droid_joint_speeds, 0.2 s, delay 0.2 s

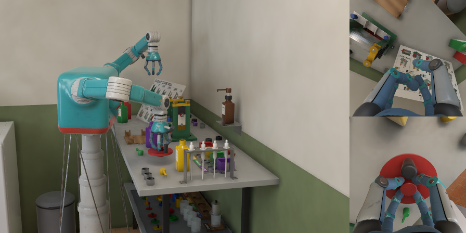R joints 80 75 -88 121 90 -72 -113, 387 -295 74, -1 0 -100, -100 9 1, 23, tips 0 -18 122, 19 0 123, 0 19 123, -17 0 122. L joints 83 91 -40 120 -57 113 -116, 308 348 345, -1 0 -100, -100 -9 1, 33, tips 0 22 123, -15 0 95, 0 -24 123, -29 0 123. Torso joints 461. Base. Camera 512 -2303 646, -3 98 -21, 100 3 0

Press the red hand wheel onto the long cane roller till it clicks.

[0.00, -0.01, 0.00, -0.01, 0.00, 0.00, 0.00, 0.94, 0.000, 0.000, 0.000, 0.000, 0.000, 0.000, 0.000, 0.000, 0.000, 0.000, 0.000, 0.000, 0.00, 0.00, 0.00, 0.00, 0.00, 0.00, 0.00, 0.74, 0.000, 0.000, 0.000, 0.000, 0.000, 0.000, 0.000, 0.000, 0.000, 0.000, 0.000, 0.000, 0.000, 0.000, 0.000, 0.00]
